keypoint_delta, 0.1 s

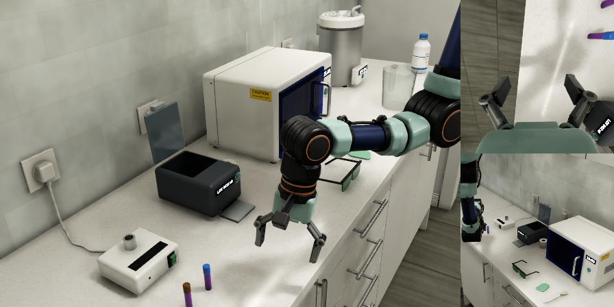R 78 570 682, -15 99 -7, -92 -12 37, 96. Base. Camera 649, -2 46 89, 100 5 0

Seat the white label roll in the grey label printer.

R500500500472496511528504489
